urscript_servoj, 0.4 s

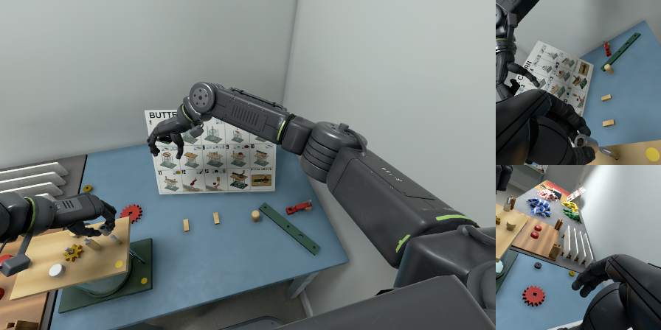R joints 66 10 -69 59 95 -55 -30, 580 89 264, -15 23 -96, 36 92 16, 46, tips 13 10 104, 20 68 105, 5 69 105, -9 34 55, -18 33 50. L joints 61 80 -77 128 85 -44 -18, 397 229 266, 1 2 -100, -49 87 1, 9, tips 13 -28 104, 20 -49 105, 5 -50 105, -9 -36 47, -18 -36 43. Torso joints 855. Base. Camera 127 -17 739, 60 -16 -79, -25 -97 0
servoj([1.1587, 0.1662, -1.2033, 1.0357, 1.6537, -0.9620, -0.5287]) # right
rq_move(111) # right
set_thumb([0.013, 0.010, 0.104]) # right
set_index([0.020, 0.068, 0.105]) # right
set_middle([0.005, 0.069, 0.105]) # right
set_ring([-0.009, 0.034, 0.055]) # right
set_little([-0.018, 0.033, 0.050]) # right
servoj([1.0591, 1.4024, -1.3507, 2.2261, 1.4898, -0.7760, -0.3090]) # left
rq_move(225) # left
set_thumb([0.013, -0.028, 0.104]) # left
set_index([0.020, -0.049, 0.105]) # left
set_middle([0.005, -0.050, 0.105]) # left
set_ring([-0.009, -0.036, 0.047]) # left
set_little([-0.018, -0.036, 0.043]) # left
set_torso([0.855])
set_base([0.000, 0.000, 0.0000])

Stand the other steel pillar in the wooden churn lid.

set_thumb([0.013, 0.011, 0.104]) # right
set_index([0.020, 0.069, 0.105]) # right
set_little([-0.018, 0.033, 0.049]) # right
servoj([1.0276, 1.3957, -1.3677, 2.2052, 1.4899, -0.7316, -0.3346]) # left
rq_move(255) # left
set_thumb([0.014, -0.041, 0.100]) # left
set_index([0.019, -0.043, 0.103]) # left
set_middle([0.005, -0.042, 0.102]) # left
set_ring([-0.009, -0.036, 0.046]) # left
set_base([0.000, 0.000, -0.0002])
